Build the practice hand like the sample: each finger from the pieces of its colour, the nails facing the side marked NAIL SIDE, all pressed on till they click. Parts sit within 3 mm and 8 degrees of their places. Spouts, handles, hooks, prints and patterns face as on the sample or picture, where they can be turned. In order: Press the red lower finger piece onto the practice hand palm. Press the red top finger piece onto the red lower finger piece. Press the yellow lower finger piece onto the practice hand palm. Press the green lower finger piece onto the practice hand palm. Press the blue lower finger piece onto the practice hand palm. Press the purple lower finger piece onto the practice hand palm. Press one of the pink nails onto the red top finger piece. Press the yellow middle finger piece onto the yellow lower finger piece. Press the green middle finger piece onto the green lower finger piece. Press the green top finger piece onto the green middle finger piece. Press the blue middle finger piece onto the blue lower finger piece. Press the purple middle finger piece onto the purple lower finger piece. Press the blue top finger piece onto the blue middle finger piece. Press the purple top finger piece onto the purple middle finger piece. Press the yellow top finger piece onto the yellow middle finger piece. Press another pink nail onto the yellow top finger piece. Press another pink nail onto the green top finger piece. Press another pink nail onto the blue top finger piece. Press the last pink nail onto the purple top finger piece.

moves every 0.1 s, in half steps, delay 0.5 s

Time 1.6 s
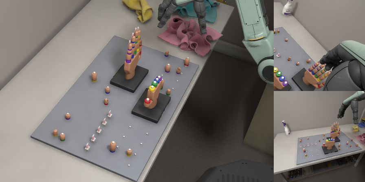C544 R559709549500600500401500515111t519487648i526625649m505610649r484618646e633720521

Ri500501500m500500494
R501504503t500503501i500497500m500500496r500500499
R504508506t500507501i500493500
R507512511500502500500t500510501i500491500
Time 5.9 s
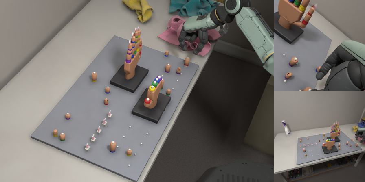C544 R580766593501600500409501541012t520534648i521578650m508553590r486549579e650722511

R501522498t500502500
R500516500t500505500i500497500
R500510500
R500504500t499504500
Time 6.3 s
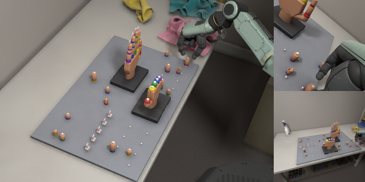C544 R580773594501600500409501541012t520534648i521578650m508553590r486549579e650722511

Rt499503500i500497500
Rt500503500
Rt500504500i500497500
Rt500503499m500500499
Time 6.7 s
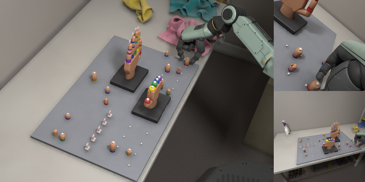C544 R580778594501600500409501541010t520536648i521578650m508553590r486549579e650722511

Rt501507498i501493498m500500496r500500497
Rt502512496i502488496
Rm500500496r500500496
R500498500t501513496i502487496m500500496r500500497
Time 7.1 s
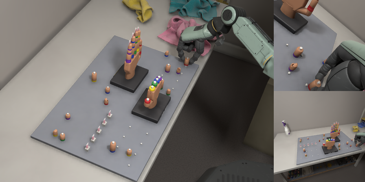C544 R580778594501600500409501541005t519540649i521575650m508553590r486549579e650722511

R499484497m500500496r500500497
R495468490m500500496r500500497
R484458471m500500496r500501497
R472452452
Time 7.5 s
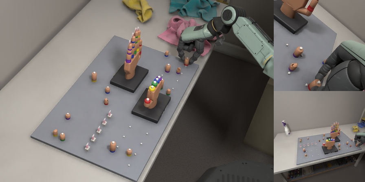C544 R580778594501600500409501541003t519541648i521574650m508553586r486549577e650722511

R463446435t502512496m500500497r500501497
R458444425m500500497r500501497
R457446422
R455448421499498502500m500501498r500501498
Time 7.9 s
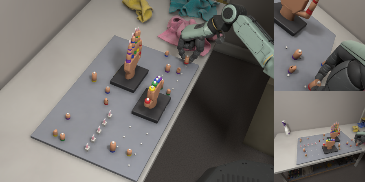C544 R580775593501600500409501541002t519541648i521573650m508553582r487549573e651722510

R453450419
R453452419
R452454418
R452456416
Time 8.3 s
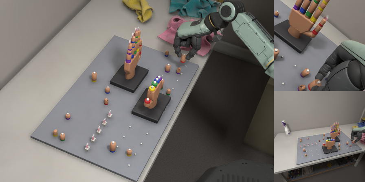C544 R572763580501600500409501541002t519542648i521573650m508553578r486550570e654722506

R450462416
R449468413498502499500
R450474411
R450482411
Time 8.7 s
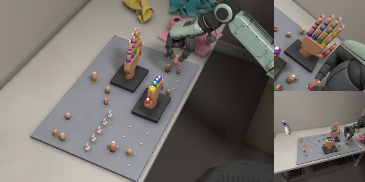C544 R562752562500600501409500540003t519542648i521573650m508554576r486551568e657722506

R449494413
R453504419
R462518437
R474532458
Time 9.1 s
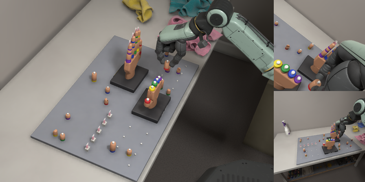C544 R551743543501600501409500541003t519542648i521573650m508554576r486551568e654722509

R488534479
R498530493
hold
R500504500
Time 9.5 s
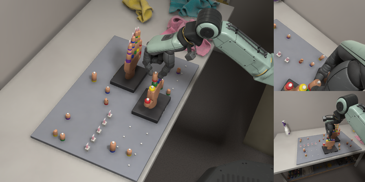C544 R540742525501600501409501542003t519542648i521573650m508554576r486551568e646722511

hold
hold
R502504501501500504500
R504508501502498507500
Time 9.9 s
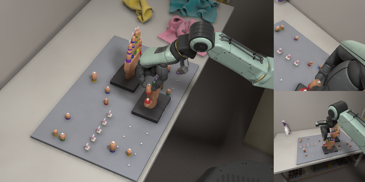C544 R537748518501600500409501541003t519542648i521573650m508554576r486551568e646722510

R504514499
R502520501
R500524500
R500524500
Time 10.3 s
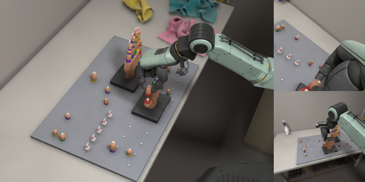C544 R537749518500600500409500541003t519542648i521573650m508554576r486551568e646722510

R500518500
R500514500
R502520501
R502526501
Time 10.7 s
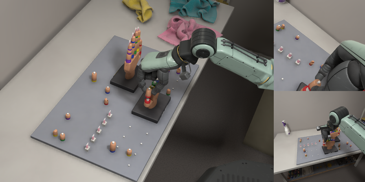C544 R537753518498600501409497540003t519542648i521573650m508554576r486551568e650722511

R503532499t503510498r500501500
R504534499t502510498i502486496
R504532499
R504532499
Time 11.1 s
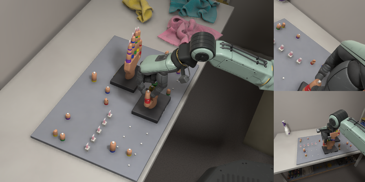C544 R537755518497600501409497540002t519542647i521574650m508554576r486551568e651722511

hold
hold
R508524501
R512522502
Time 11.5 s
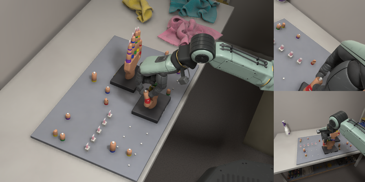C544 R537756519496600501409496540000t518547646i520578651m508554576r486552568e651722511

R510526501
R504526501
hold
hold
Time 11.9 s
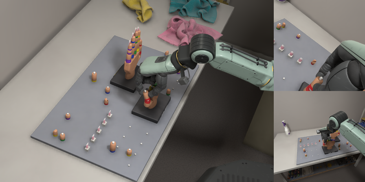C544 R537756518496600501409496540000t518548645i520579651m508554576r486552568e651722511

R501514503t501508498i501490498
R501504503t500503499i500497499
R501504503t500499500i500500499
Ri500501500
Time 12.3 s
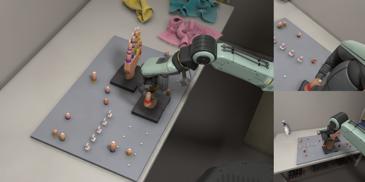C544 R538757518496600501409496540002t519543648i521574649m508554576r486552568e653722511

R502504501i500501500
Rt500499500i500501500
Rt500498500i500502500
hold
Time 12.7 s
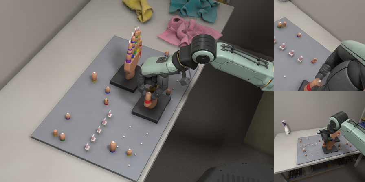C544 R538757518497600501409497540003t519542648i521574650m508554576r486552568e652722511

R500498500
R500486500t500496500m500499505r500498504
R497474501i500499500m500499507r500497507
R495464503500498500500t501497501r500497508
R488460504500494500500r500499507
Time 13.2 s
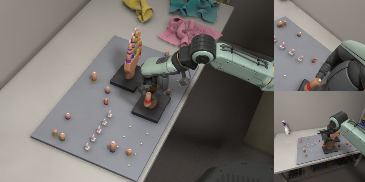C544 R538758518498600501409497540006t519540648i521577649m508554576r486552568e652722511

R472468514498488499500m500500503r500500505
R453482522499482497500r500500503
R435502529501476498500m500500503
R423522533501472498500m499500503
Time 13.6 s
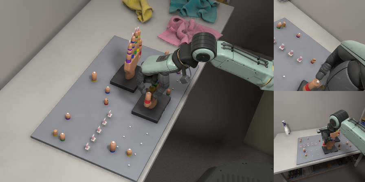C544 R538755519497600501409497540009t519537648i521578650m508553580r486550571e651722511

R423542533501470498500
R427554530500472500500m500500503
R432562528499476502500
R437566523499480502500m500500502
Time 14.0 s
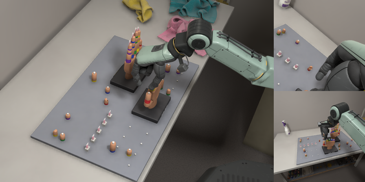C544 R532748521498600500405498532010t520535649i521577650m508553584r486549579e643722511

R450564517500486500500
R463558511500490500500
R479546506
R493530502501498503500
